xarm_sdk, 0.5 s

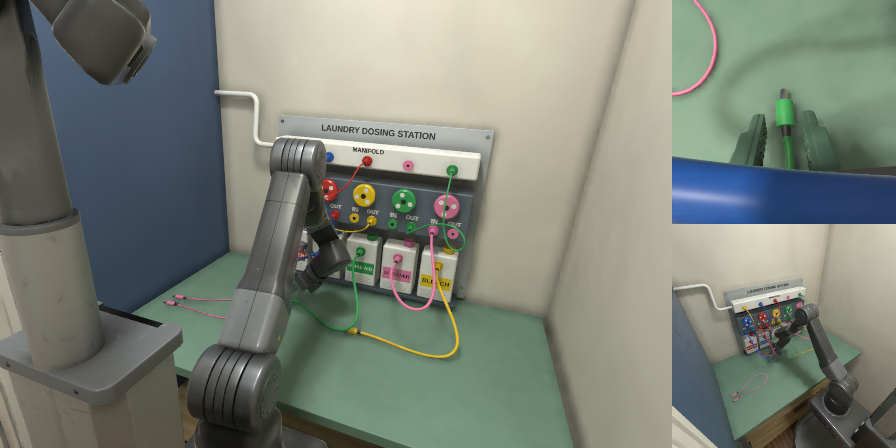R 601 174 43, 9 70 -71, 99 -13 0, 30. Base. Camera -345 -300 663, 89 31 -35, 34 -94 4
arm.set_servo_cartesian([600.8, 173.8, 42.9, 179.9, -44.6, 82.5])
arm.set_gripper_position(228)
base.move(0.0, 0.0, 0.0)

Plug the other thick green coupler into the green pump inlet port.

arm.set_servo_cartesian([603.5, 191.0, 16.0, 179.5, -45.3, 82.3])
arm.set_gripper_position(0)
base.move(0.1, 0.0, 0.0)
